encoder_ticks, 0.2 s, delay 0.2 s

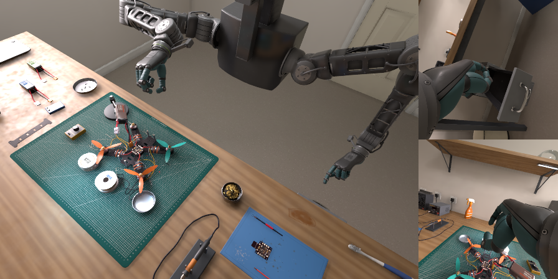R joints 107 51 -85 125 -135 62 -89, 554 -67 1113, 49 40 -77, 85 -3 52, 10, tips 18 29 107, 18 65 108, 6 44 74, -10 40 66. L joints 11 125 -100 120 73 52 -26, 170 577 723, 39 28 -88, -82 55 -19, 0, tips 33 -78 95, 29 -109 121, 5 -41 64, -10 -37 59. Torso joints 198. Base. Camera 916 377 1596, -53 -33 -78, -59 81 5
3261,2633,1086,3465,509,2754,1041,10,18,29,107,18,65,108,6,44,74,-10,40,66,2170,3472,915,3412,2876,2643,1748,0,33,-78,95,29,-109,121,5,-41,64,-10,-37,59,198,0,0,2048

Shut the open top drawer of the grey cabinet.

3261,2633,1086,3464,510,2753,1040,10,18,29,107,17,66,108,6,44,74,-10,40,66,2158,3292,872,3325,2972,2670,1670,0,32,-78,95,29,-110,121,5,-41,64,-10,-37,59,197,0,0,2048
